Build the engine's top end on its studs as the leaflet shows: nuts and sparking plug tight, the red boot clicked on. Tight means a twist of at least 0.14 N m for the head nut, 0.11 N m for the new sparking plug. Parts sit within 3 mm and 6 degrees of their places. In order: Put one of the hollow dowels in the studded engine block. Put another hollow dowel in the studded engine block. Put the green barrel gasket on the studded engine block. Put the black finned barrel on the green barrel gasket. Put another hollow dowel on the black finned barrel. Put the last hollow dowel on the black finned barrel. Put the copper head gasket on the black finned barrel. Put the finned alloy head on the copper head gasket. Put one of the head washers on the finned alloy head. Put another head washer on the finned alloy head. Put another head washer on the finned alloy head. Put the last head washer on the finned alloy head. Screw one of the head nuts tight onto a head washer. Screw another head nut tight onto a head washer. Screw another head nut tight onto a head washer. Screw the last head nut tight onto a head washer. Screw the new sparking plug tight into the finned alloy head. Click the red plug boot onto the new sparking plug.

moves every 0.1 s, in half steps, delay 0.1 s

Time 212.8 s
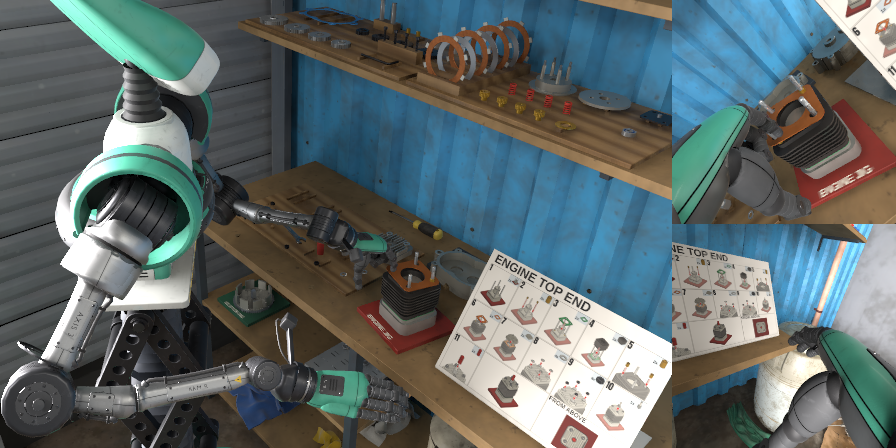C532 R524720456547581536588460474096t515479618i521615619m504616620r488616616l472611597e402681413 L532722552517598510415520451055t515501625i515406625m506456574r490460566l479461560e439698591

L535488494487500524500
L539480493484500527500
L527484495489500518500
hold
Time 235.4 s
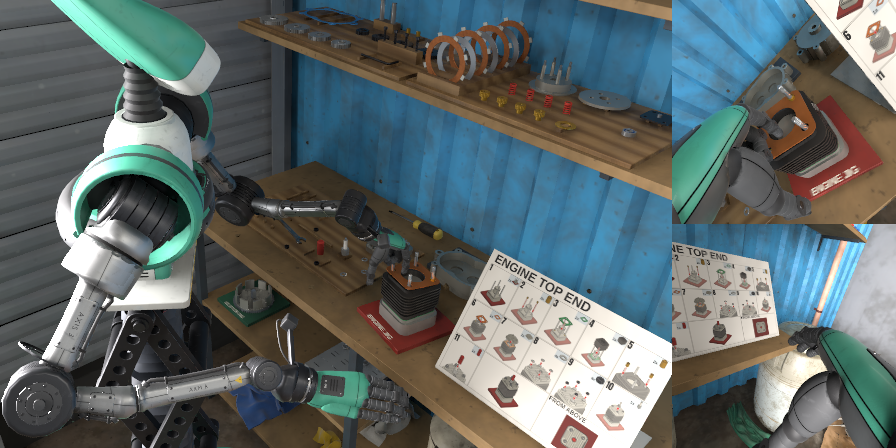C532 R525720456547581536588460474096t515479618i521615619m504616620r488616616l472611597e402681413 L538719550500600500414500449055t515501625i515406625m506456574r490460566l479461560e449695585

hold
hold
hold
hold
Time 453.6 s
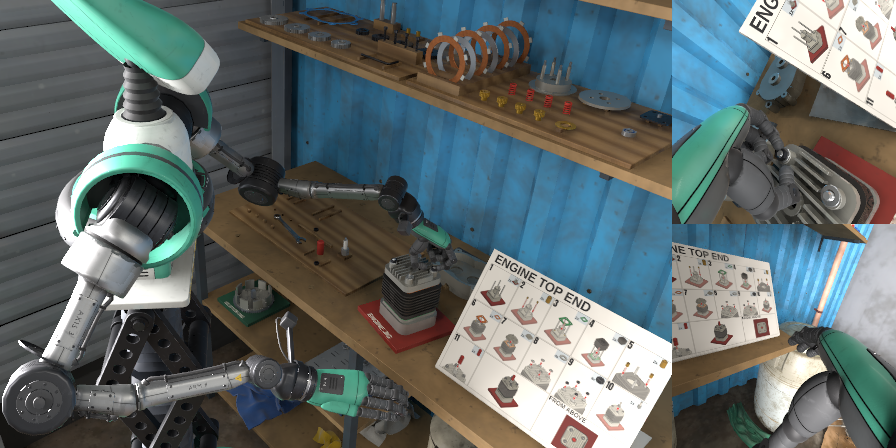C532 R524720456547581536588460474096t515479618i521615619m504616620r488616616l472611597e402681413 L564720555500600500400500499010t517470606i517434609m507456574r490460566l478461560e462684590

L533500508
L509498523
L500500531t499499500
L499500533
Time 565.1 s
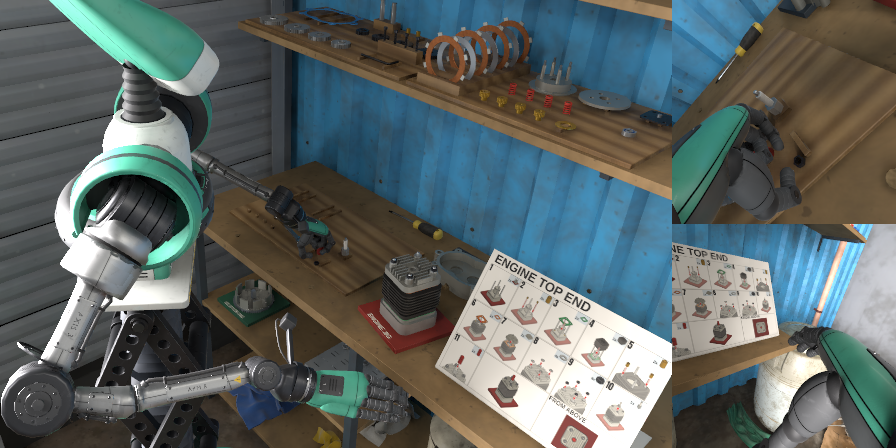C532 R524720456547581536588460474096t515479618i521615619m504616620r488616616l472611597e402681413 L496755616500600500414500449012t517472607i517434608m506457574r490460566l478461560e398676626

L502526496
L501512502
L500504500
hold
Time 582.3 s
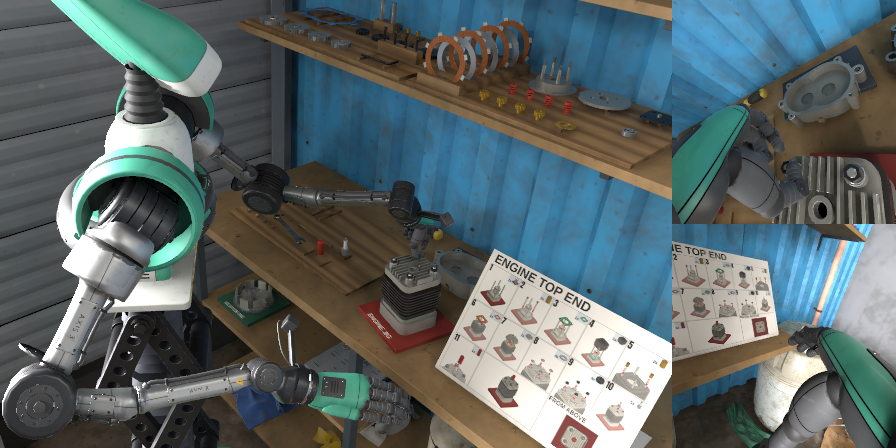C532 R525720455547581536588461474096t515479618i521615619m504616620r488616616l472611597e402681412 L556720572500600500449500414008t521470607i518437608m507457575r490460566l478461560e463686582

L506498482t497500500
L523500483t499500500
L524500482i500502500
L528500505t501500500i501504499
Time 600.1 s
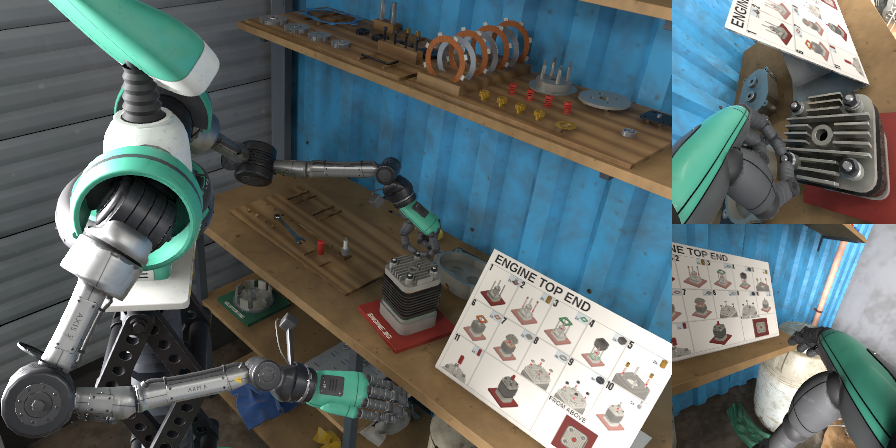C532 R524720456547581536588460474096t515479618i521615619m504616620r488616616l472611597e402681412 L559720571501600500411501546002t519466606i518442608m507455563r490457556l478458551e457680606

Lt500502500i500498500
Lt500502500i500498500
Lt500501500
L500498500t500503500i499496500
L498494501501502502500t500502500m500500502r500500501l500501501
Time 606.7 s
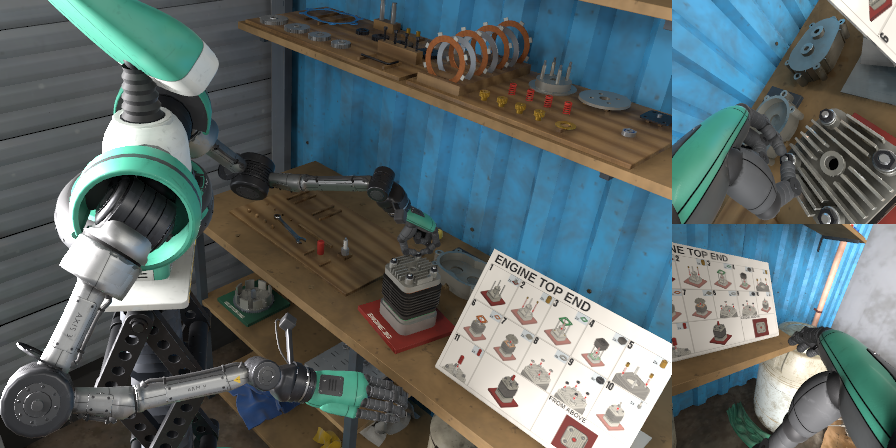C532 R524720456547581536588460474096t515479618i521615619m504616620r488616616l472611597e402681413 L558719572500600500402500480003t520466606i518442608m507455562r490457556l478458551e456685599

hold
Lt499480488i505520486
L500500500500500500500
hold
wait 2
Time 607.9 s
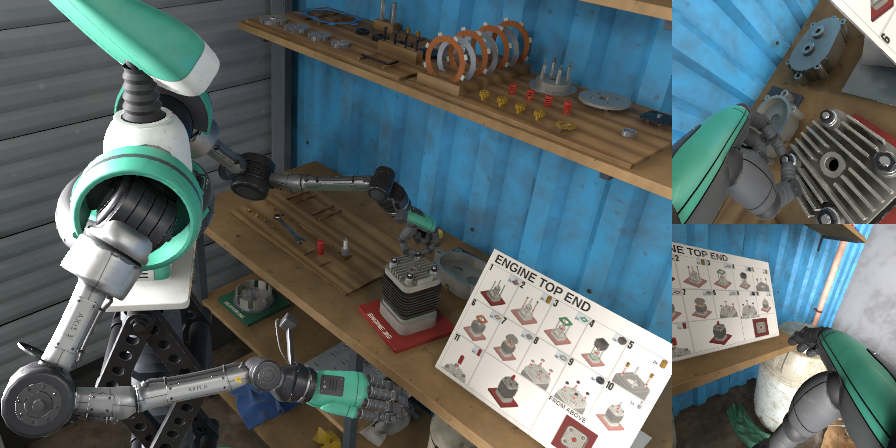C532 R524720456547581536588460474096t515479618i521615619m504616620r488616616l472611597e402681413 L558719572500600500402500479004t520468607i518441609m507455562r490457556l478458551e456685599

Lt500503500i500497500
L500496500500502500500i500496500m500500501
L500494500t499500500m500501505r500501502l500501501
L500494500500502500500t498499500i499498499m500502507r500502506l501502505
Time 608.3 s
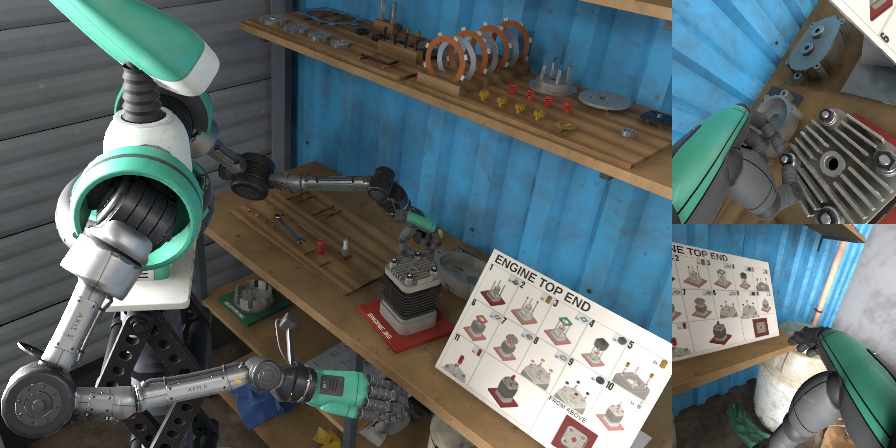C532 R524720456547581536588460474096t515479618i521615619m504616620r488616616l472611597e402681413 L558719572500600500402500480009t520471607i518438609m507455563r490457556l478458551e456685599

Lm500502507r500502504l500501504
Lm500500506r500502506l501502504
Lt499500500m500499504r500501505l501502503
L500496500m500499503r500501505l501501503
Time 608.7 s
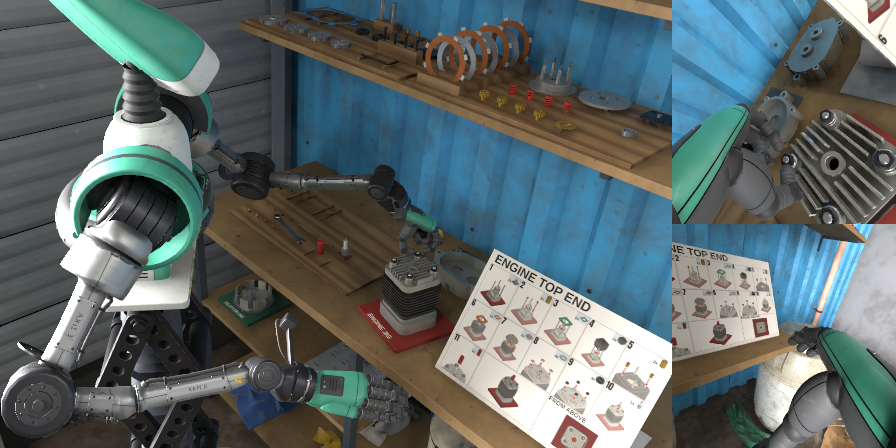C532 R524720456547581536588460474096t515479618i521615619m504616620r488616616l472611597e402681413 L558719571500600500402500480008t518470607i518436608m507457572r490460562l478461556e456685599

L500486500r500500502
L500474500r500500501
L500476500i500501500l500499501
L500484500
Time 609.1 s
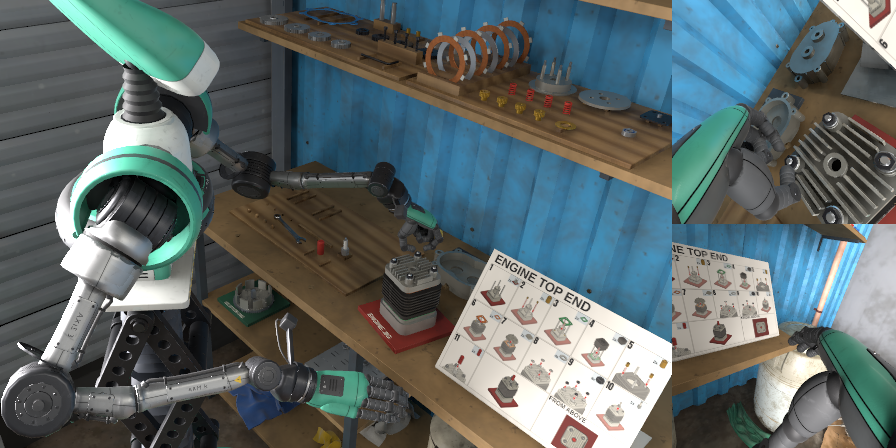C532 R524720456547581536588460474096t515479618i521615619m504616620r488616616l472611597e402681413 L558715571500600500402500480009t518470607i518436608m507456574r490460566l479461558e457684600

hold
hold
hold
Lt500501502i500498503m500500502
Lt500508509i498489512m499499513
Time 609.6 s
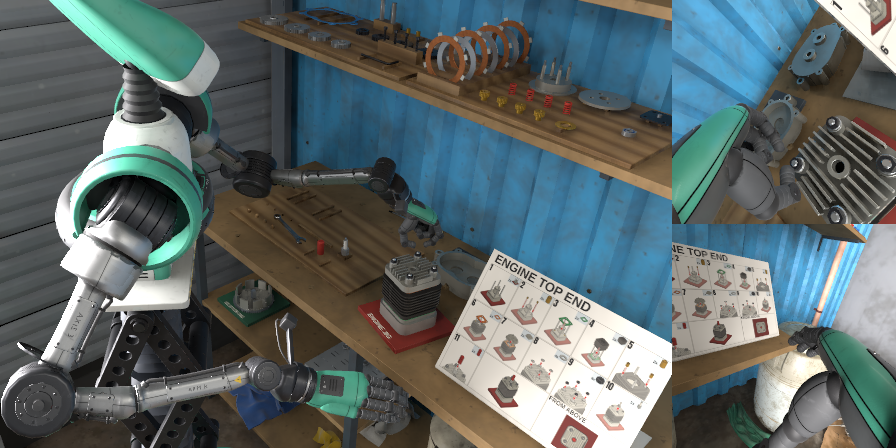C532 R524720456547581536588460474096t515479618i521615619m504616620r488616616l472611597e402681413 L558714572500600500402500480008t518470607i518437608m507456574r490460566l479461559e457684600

Lt500521517i499475517m498489534
Lt499533515i503465512m499459546
Lt500532506i505475504m500445535
Lt498520499i506489499m501456514
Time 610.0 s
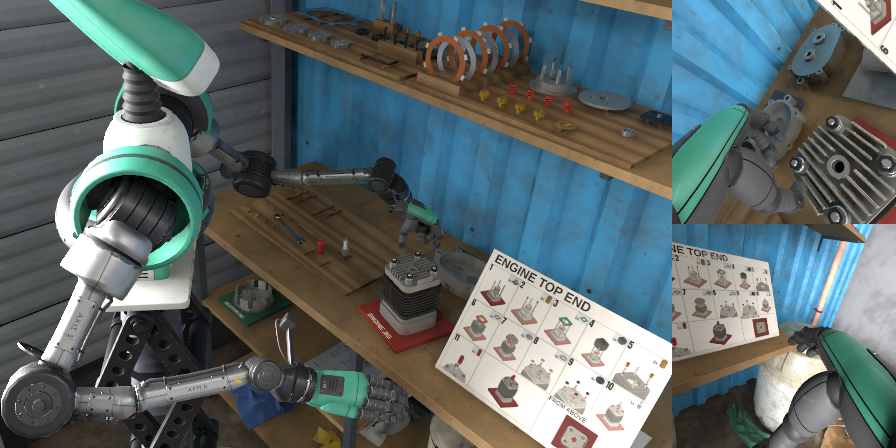C532 R524720456547581536588460474096t515479618i521615619m504616620r488616616l472611597e402681413 L558714572500600500402500480051t518492624i517408626m505443611r490460566l479461559e457684600

Lt498509498i504495499m501474501
Li503496499
hold
Li501500500m501500500
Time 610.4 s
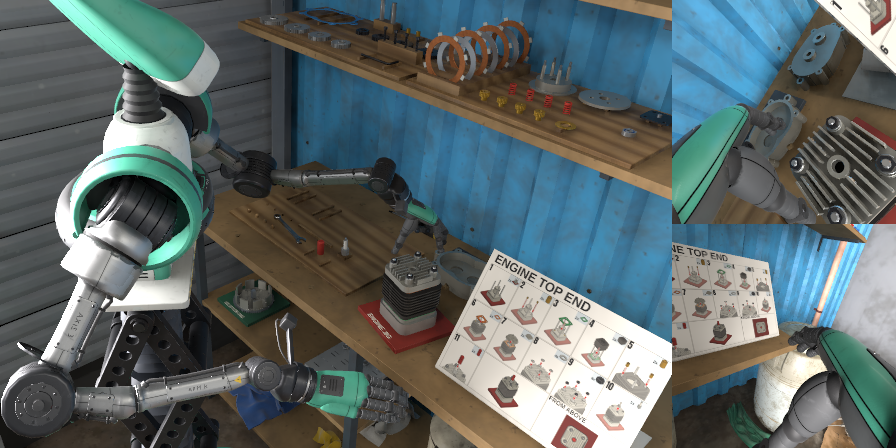C532 R524720456547581536588460474096t515479618i521615619m504616620r488616616l472611597e402681413 L558714571500600500402500480096t515512623i523396625m506395625r490460566l479461559e457684600

L495500507t500494501i500507501m501507500
L489500515t500489501i500512501m500512500
L476506531t500488501i500512500m500512500
L460512549t500488500i500510499m500512500
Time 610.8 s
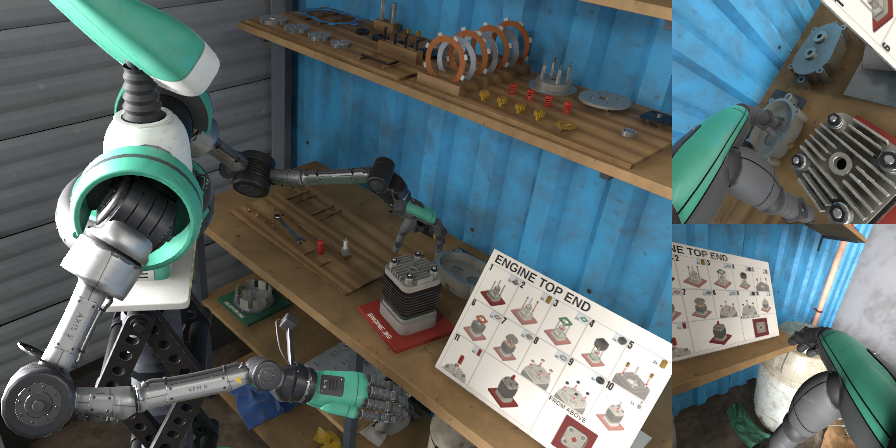C532 R524720456547581536588460474096t515479618i521615619m504616620r488616616l472611597e402681413 L557714573500600500402500480088t515506624i524403626m506401625r490460566l479461559e456684601

L446522572t499488500i500510500m500512500
L433530588500498497500t499488500i500512500m500512500
L425536597t500488500i500512500m500512500
L422538600t500489500i500512500m500512500
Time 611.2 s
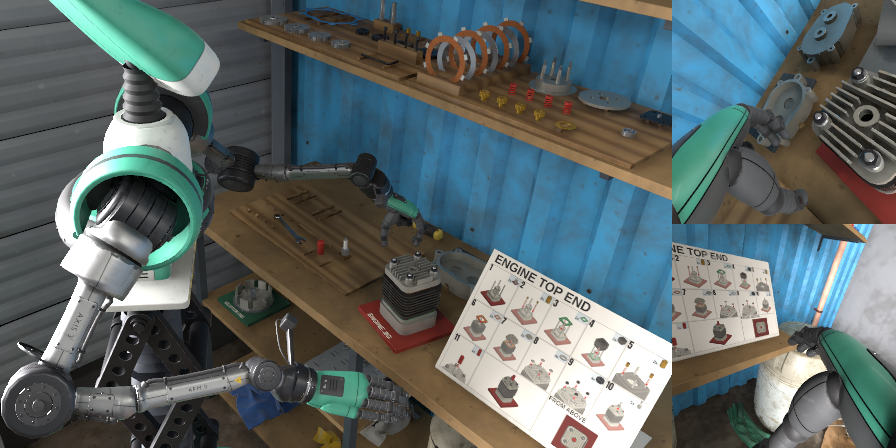C532 R525720456547581536588460474096t515479618i521615619m504616620r488616616l472611597e402681412 L545720589502600500402502480054t515489625i524420626m506419625r490460566l479461559e437686614

L424536599500500500500t500491500i500505500m500505500
L424536599t500498500i500505500m500505500
L427538596502498499500t500497500m500503500
L429540592m500502500
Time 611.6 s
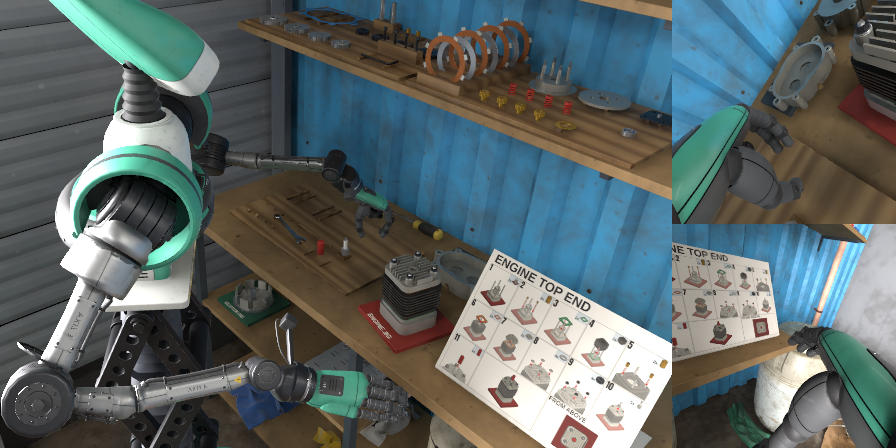C532 R524720456547581536588460474096t515479618i521615619m504616620r488616616l472611597e402681412 L530727608502600500402502479037t515479625i524428625m506427625r490460566l479461559e422682623

L438538579t501488498i499506499m500505498r500500498l500500499e438454535
L452536561500500500500t500498500i500501500m500502500r500499500l500500501
L470530542i500499500m500499500r500500501l500500501
L484522521m500498501
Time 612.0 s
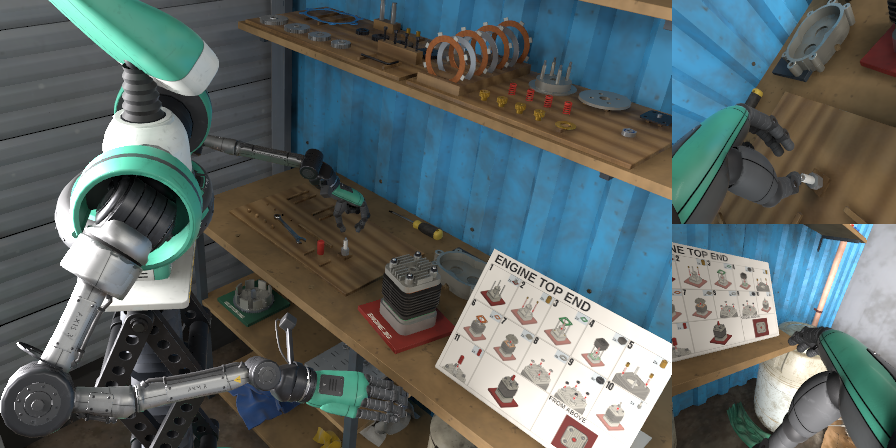C532 R524719456547581536588460474096t515479618i521615619m504616620r488616616l472611597e402681412 L518735625503600501402503479025t515472624i523433625m506432624r490460565l478461559e409673630

L494512508500500500500i500498500
L498506501
hold
hold
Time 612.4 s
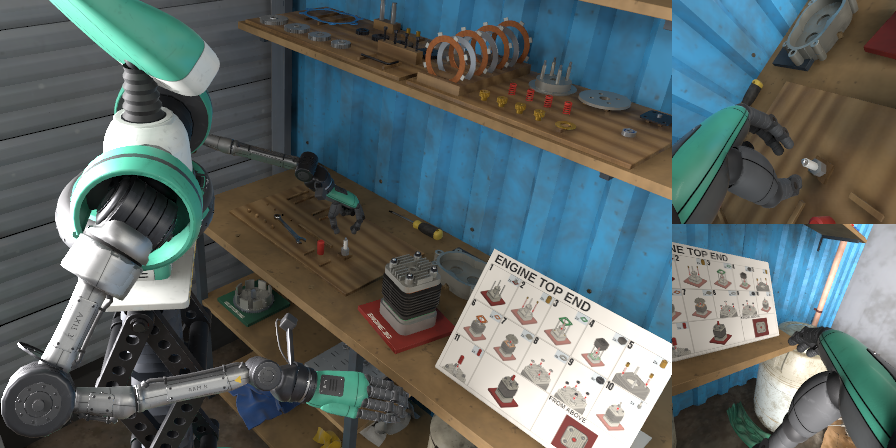C532 R524720456547581536588460474096t515479618i521615619m504616620r488616616l472611597e402681413 L515738628503600501402503479031t515476625i523430625m506430625r490460566l478461560e407672631

hold
L500508497
L502520493
L504534489
L504542489
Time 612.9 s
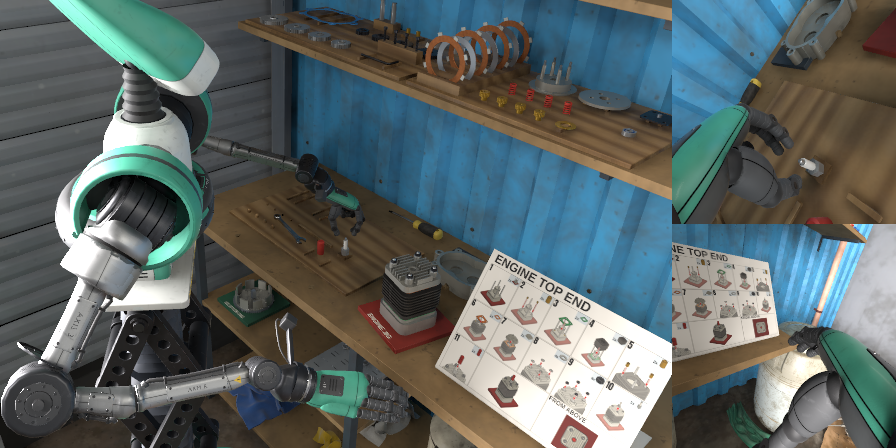C532 R524720456547581536588460474096t515479618i521615619m504616620r488616616l472611597e402681413 L516740627503600501402503479031t515476625i523430625m506430625r490460566l478461560e408674630

L501544492
L500540497
L499532498
L500522500
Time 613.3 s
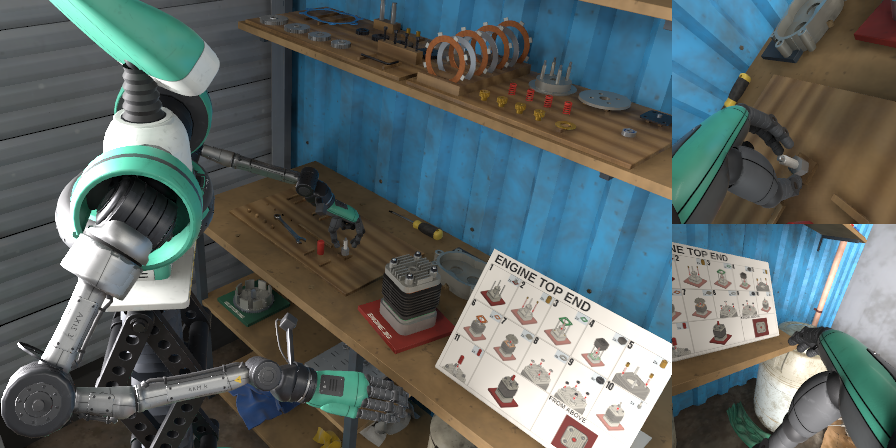C532 R524720456547581536588460474096t515479618i521615619m504616620r488616616l472611597e402681413 L516749625503600501402503478031t515476625i523430625m506430625r490460566l478461560e409679626

L500510500
L500502500
hold
hold
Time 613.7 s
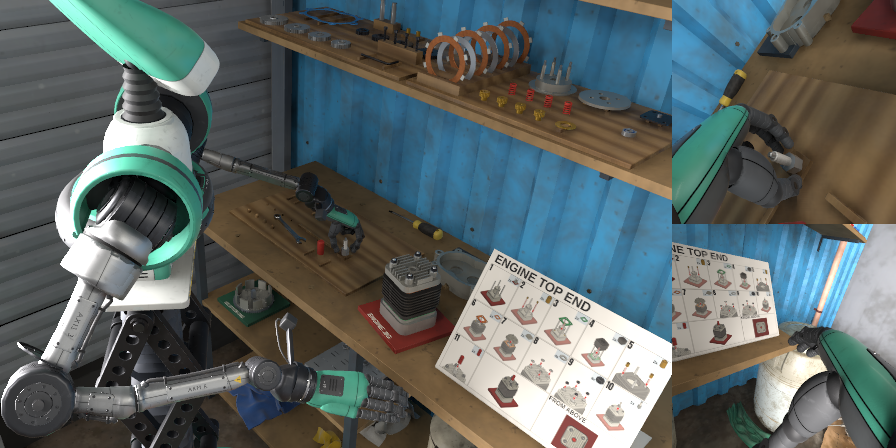C532 R524720456547581536588460474096t515479618i521615619m504616620r488616616l472611597e402681413 L516752625503600501402503478031t515476625i523430625m506430625r490460566l478461560e409680625

Lt500496500i500502500m500503500
Lt500494500i500504500m500505500
Lt500494500i500504500m500505500
Lt500495500i500505500m500505500
Lt500496500i500504500m500505500
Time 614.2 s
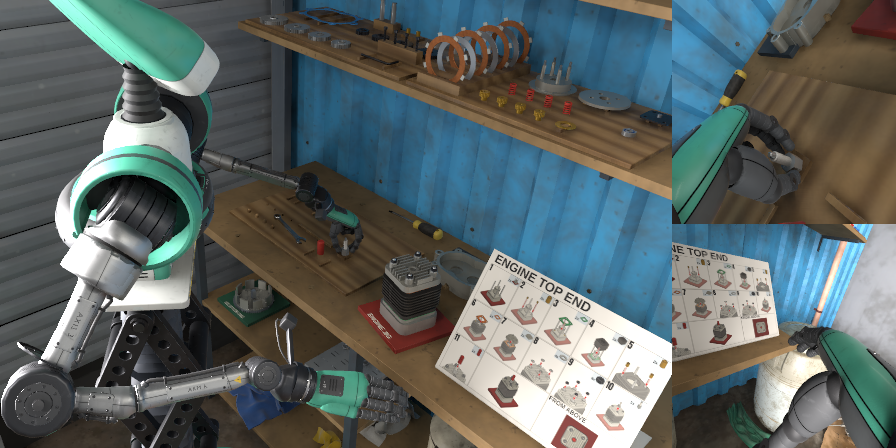C532 R524720456547581536588460474096t515479618i521615619m504616620r488616616l472611597e402681413 L516752625503600501402503478021t515470625i523434625m506435625r490460566l478461560e409680625

Lt500495500i500505500m500505500
Lt500500499i500505500m500501500
Lt500497499i500501500m500502499
Lt501492498i500502499m500504498r500500498l501500499
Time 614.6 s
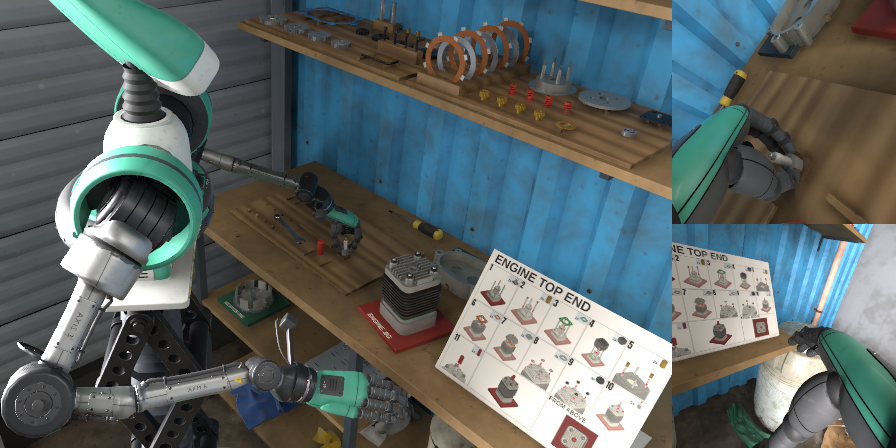C532 R524720456547581536588460474096t515479618i521615619m504616620r488616616l472611597e402681413 L516752625503600501402503478017t515469625i524438626m506438626r490460566l478461560e409680625

Lt501489498m500505498r500500497l501500497
Lr500500497
Li499504499r500500497l501500497
Lr500500497
Lr500500497l500500498
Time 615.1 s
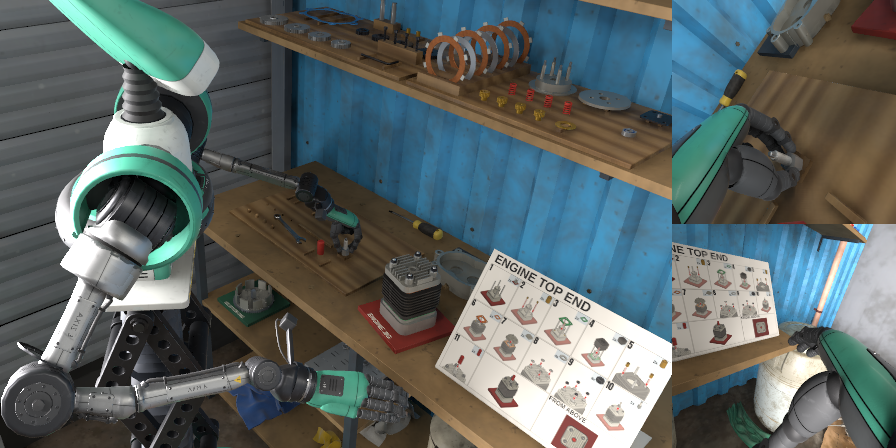C532 R524720456547581536588460474096t515479618i521615619m504616620r488616616l472611597e402681413 L516752625503600501402503478015t515467625i524437626m507438626r490460562l479461556e409680625

hold
L500498500t501491497m500506498r500500497l500500498
L500488500t501490497i499505498l500499498
L502478499r500499498l500499498
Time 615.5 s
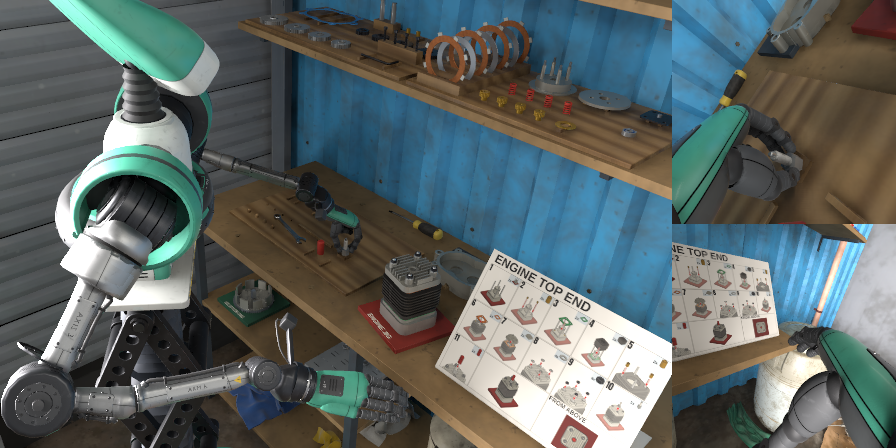C532 R524720456547581536588460474096t515479618i521615619m504616620r488616616l472611597e402681413 L516751625503600501402503478015t515468625i524437625m507438626r490460559l479460553e409680626

L502474496r500499498l500499498
L505472490
L515464474500498500500t501489497r499499499l500499499
L526450457500494500500l500499499
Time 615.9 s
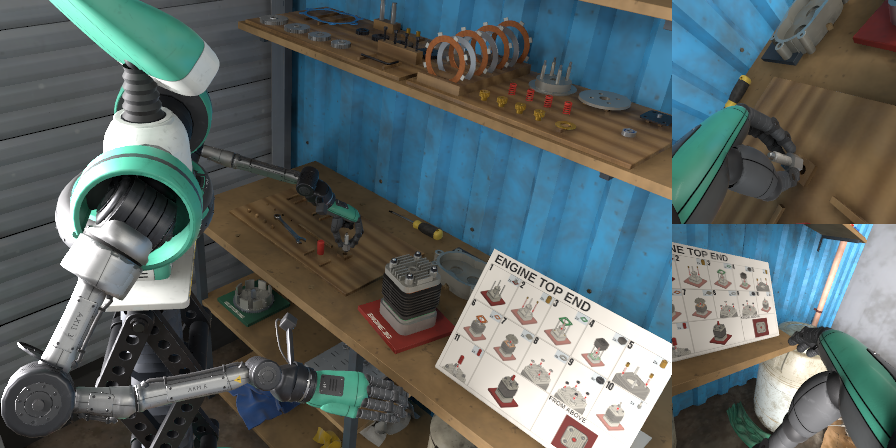C532 R524720456547581536588460474096t515479618i521615619m504616620r488616616l472611597e402681413 L517746624503600501402503478015t515468625i524438625m507438626r490459557l478459552e409678627

L538436436500492500500
L546428421500490500500t501488496r500498499
L553424411500490500500m499506497
L553422408500490500500i499506498
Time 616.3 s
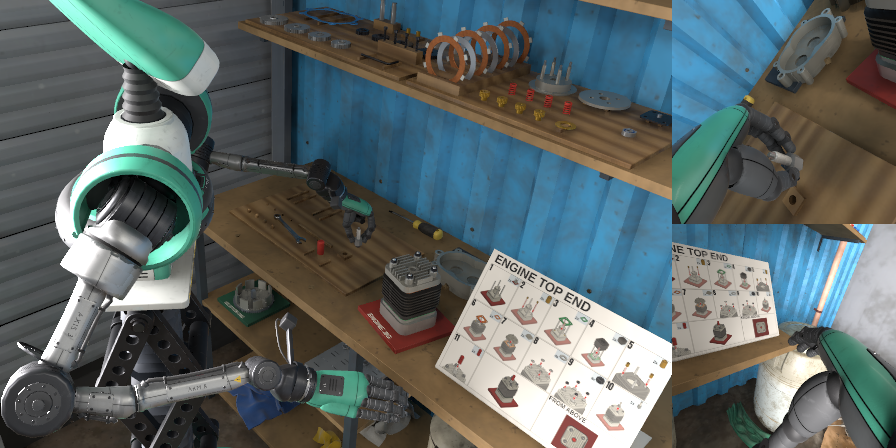C532 R524720456547581536588460474096t515479618i521615619m504616620r488616616l472611597e402681413 L525732610503600501404504472014t515467624i524437625m507438626r490458556l478458551e415683623

L554422407500488500500
L554424407500488500500
L554426407500488500500
L554428407500490500500
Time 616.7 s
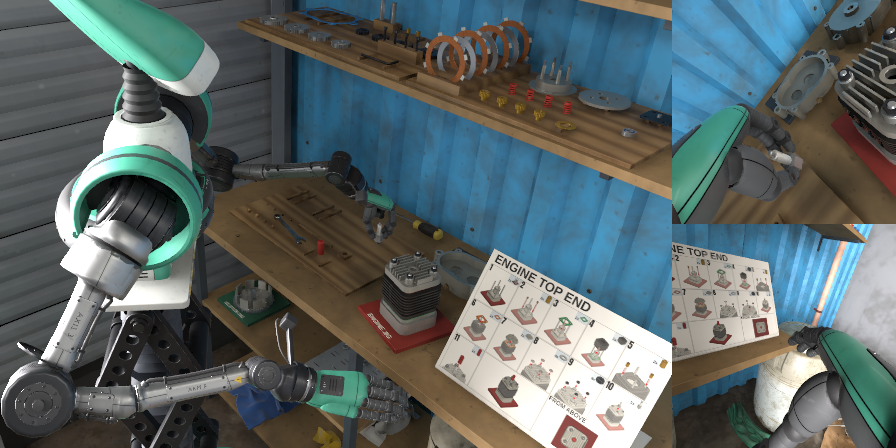C532 R524720456547581536588460474096t515479618i521615619m504616620r488616616l472611597e402681413 L536716590503600501407503464013t515467624i524437625m506439625r490457556l478458551e432689613

L556440402500490500500
L556456405500488500500e589488432
L550476413500490500500e573486438
L541492428500492500500
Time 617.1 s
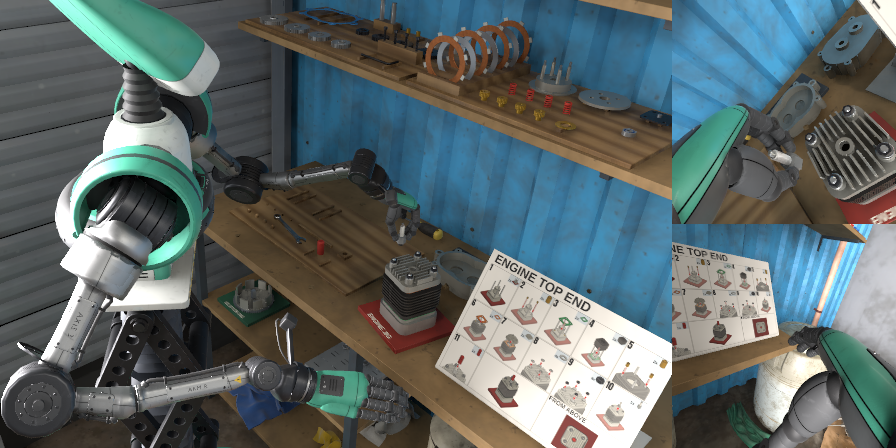C532 R525720456547581536588460474096t515479618i521615619m504616620r488616616l472611597e402681413 L549705568503600501410503456013t515467624i524437625m506439625r490457556l478458551e455687596

L528502450500494500500
L517506470
hold
L502502496
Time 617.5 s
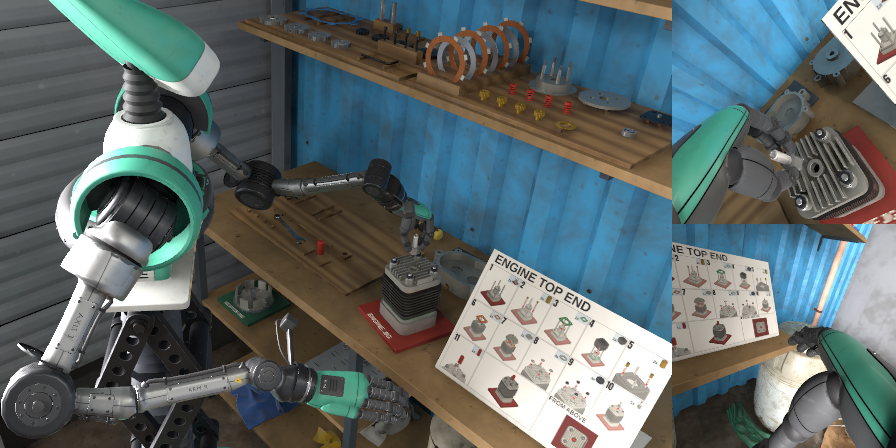C532 R524720456547581536588460474096t515479618i521615619m504616620r488616616l472611597e402681412 L553706560502600502411503454013t515467624i524437625m506439625r490457556l478458551e460686590

hold
hold
L500506500
L500516497
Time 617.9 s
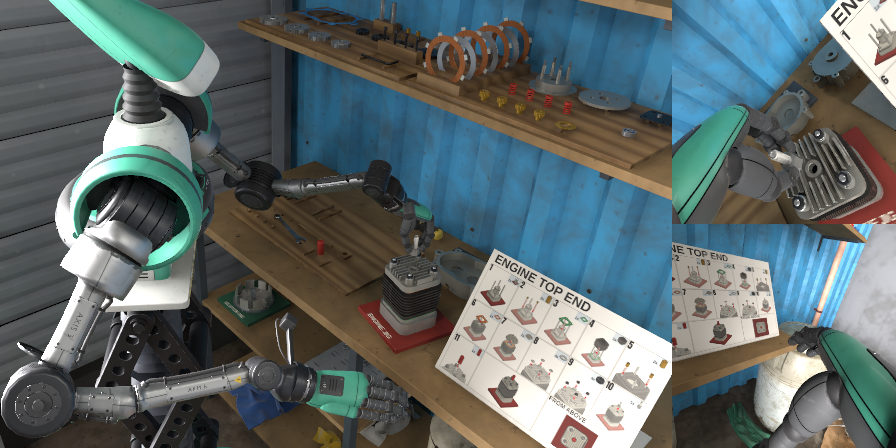C532 R524720456547581536588460474096t515479618i521615619m504616620r488616616l472611597e402681412 L553706560503600501411503454013t515467624i524437625m506439625r490457556l478458551e460686590

L500526494
L502532493499500498500
L502528496
L500518497
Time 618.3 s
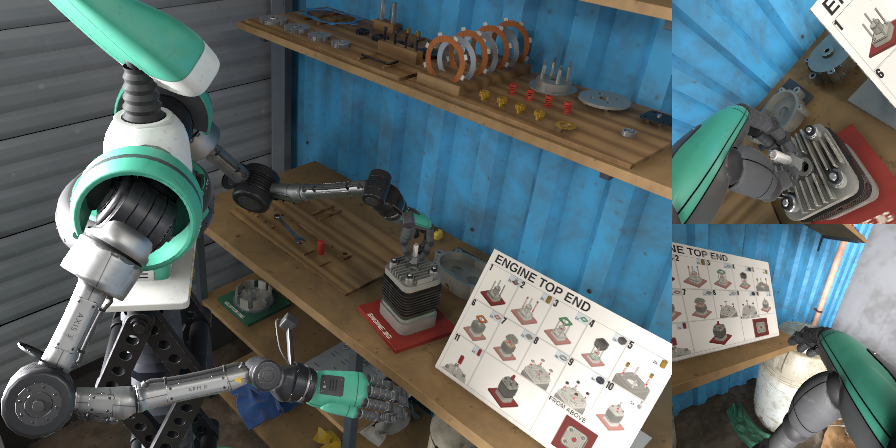C532 R524720456547581536588460474096t515479618i521615619m504616620r488616616l472611597e402681412 L554712559503600501411503454013t515467624i524437625m506439625r490457556l478458551e459688589

L500508500t500489497i498507498m500504499
hold
L498500501
hold
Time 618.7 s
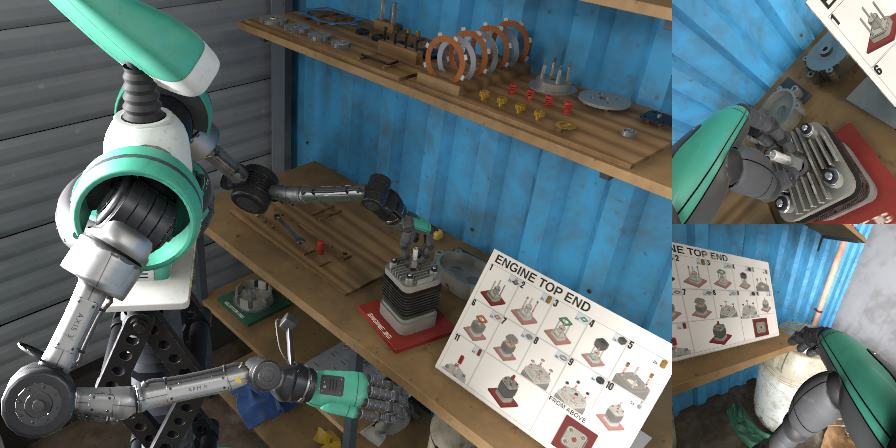C532 R524720456547581536588460474096t515479618i521615619m504616620r488616616l472611597e402681412 L554713559503600501411503454014t514467624i523437625m506439625r490457556l478458551e458688589

hold
L500504500
L501508502
L500510500
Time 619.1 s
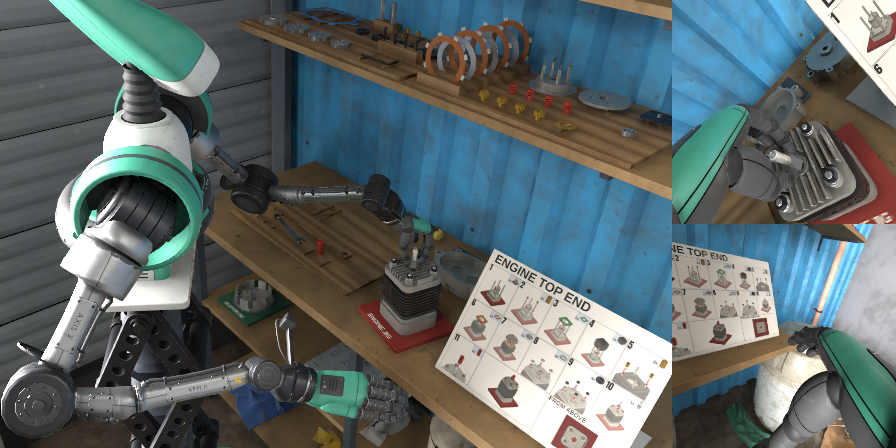C532 R524720456547581536588460474096t515479618i521615619m504616620r488616616l472611597e402681412 L554714559503600501411503454014t514467624i523437625m506439625r490457556l478458551e458688589

L500510500t503489497m500505498
L500508500
L500498500
L500498500
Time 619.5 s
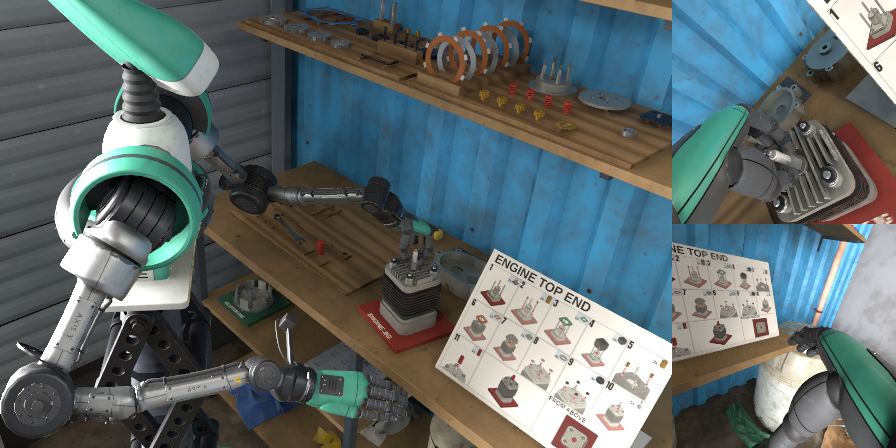C532 R524719456547581536588460474096t515479618i521615619m504616620r488616616l472611597e402681412 L554715559504600501412504454013t514467624i523437625m506439625r490457556l478458551e458689589

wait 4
Lt501494498i500504499m500502499
Lt500499500i500501500m500501500
Lt500501500i500499500m500499500
Lt500501500i500498500m500498500
Lt500502500i500498500m500497500
Lt500502500i500497500m500497500
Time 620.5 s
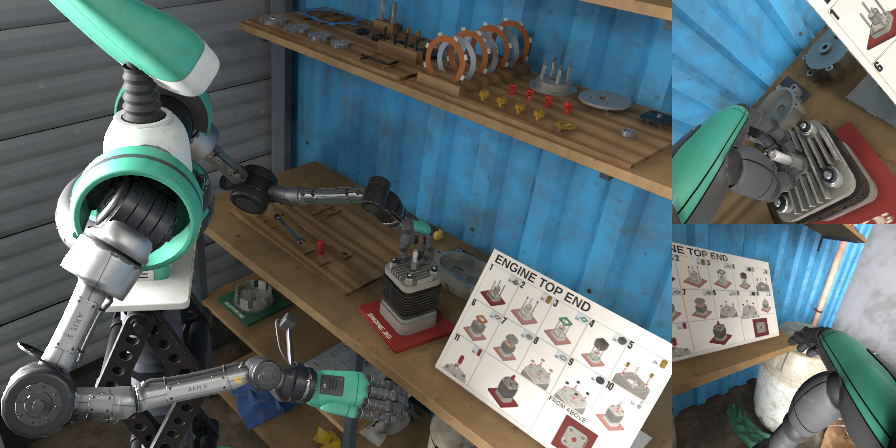C532 R524720456547581536588460474096t515479618i521615619m504616620r488616616l472611597e402681412 L554715559503600501411503454018t514469624i524435625m506437625r490457556l478458551e458689589

Lt501506500i500496500m500494500r500501502l500501501
Li500497500r500502506l501502505
Li500499500m500497500r500501505l500501504
Lr500501503l500501502
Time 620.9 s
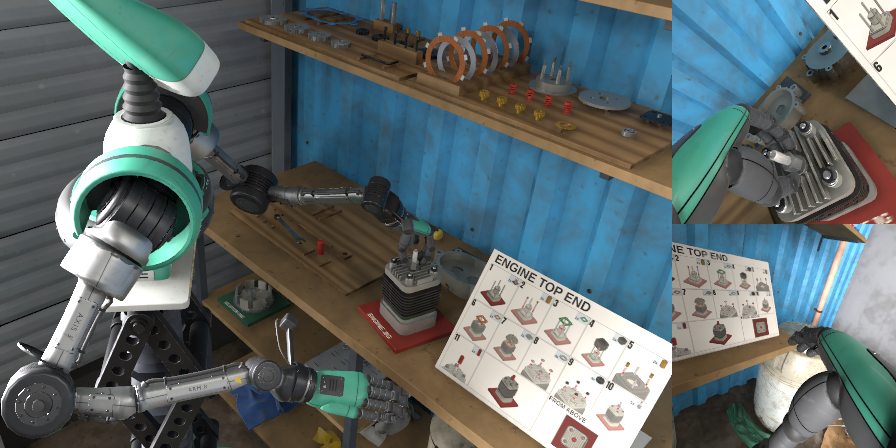C532 R524720456547581536588460474096t515479618i521615619m504616620r488616616l472611597e402681412 L554715559503600501411503454027t515474624i524431625m506432625r490459560l478460554e458689589

L490500503r500500502l501502503
L472502508r500500502
L473502505501498502500r500500502
L494502490r500500502l500500501
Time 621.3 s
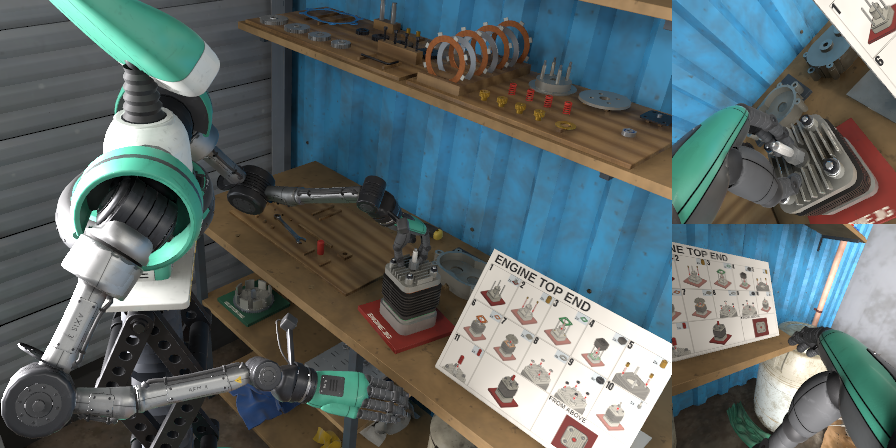C532 R525720456547581536588460474096t515479618i521615619m504616620r488616616l472611597e402681412 L550715560503600501412503453031t515475624i524426626m506432625r490459563l479462557e455690590

L512500474501500502500i499507499r500500502l500499501
L513500463i499508499r500500502e520490480
L519500473i499508499l500499501e523486491
L536500499r500501501l500500501e526480496
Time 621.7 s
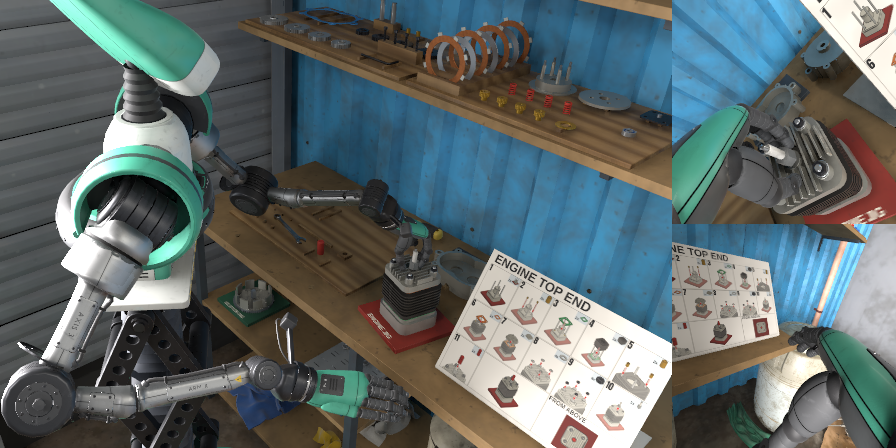C532 R525720456547581536588460474096t515479618i521615619m504616620r488616616l472611597e402681413 L552715556503600502412503453031t515475624i524432625m505426627r490459565l479461558e458689588

L535500520i500499500m501506498
L513496528
L492498528m500501500
L486500530m500499500
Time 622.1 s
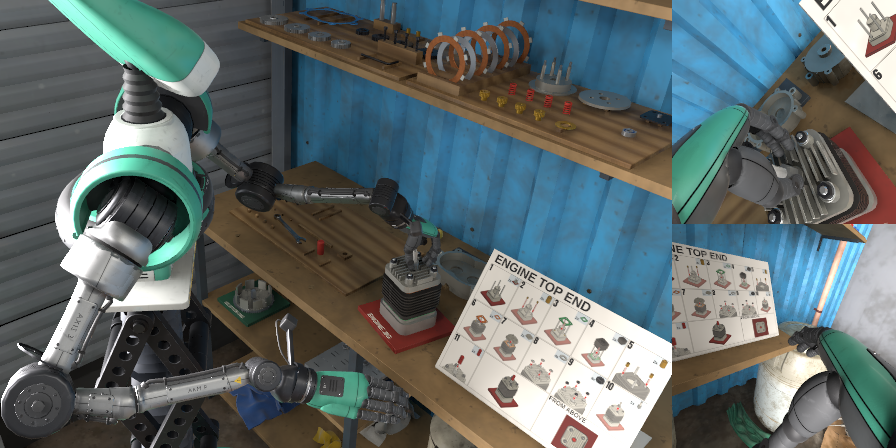C532 R525720455547581536588460474096t515479618i521615619m504616620r488616616l472611597e402681412 L557715559502600502412503453030t517477625i523433625m506433625r490460566l479461559e461686588

L480500522t498496499
L463500503m500499500
L462500483
L487500472
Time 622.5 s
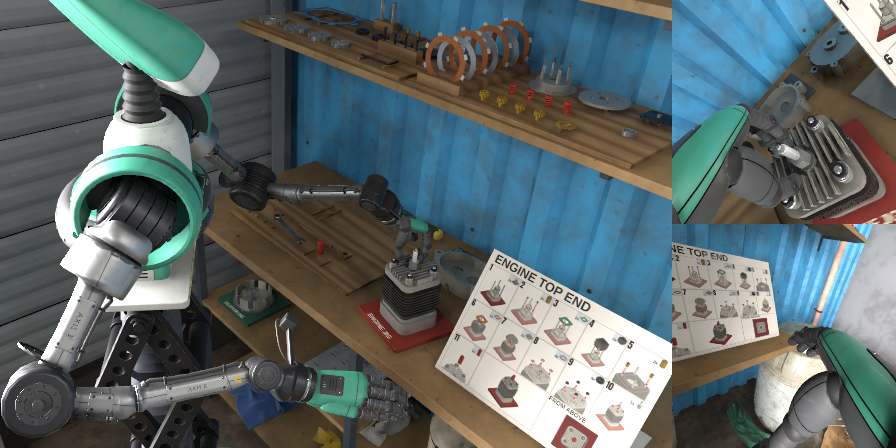C532 R524720456547581536588460474096t515479618i521615619m504616620r488616616l472611597e402681412 L551715562503600502412503453028t515474624i523431625m506432625r490460566l479461559e457688592

L510500465t500501500
L515500461i500506499
L519500473i500507499
L534500500i500503499m501504499
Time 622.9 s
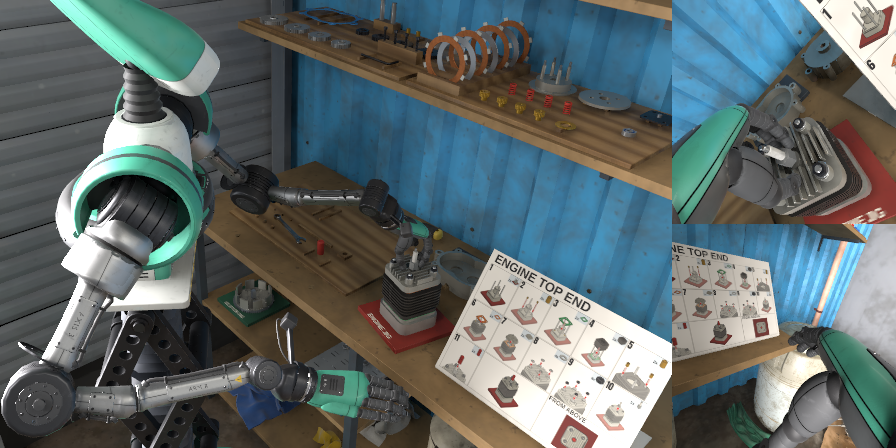C532 R525720456547581536588460474096t515479618i521615619m504616620r488616616l472611597e402681413 L553715556503600502412503453031t515475624i524432625m506427626r490460566l479461559e458688588

L534500521i500499500m500506499
L513498528
L492500528m500501500
L487500532t499498500m500499500
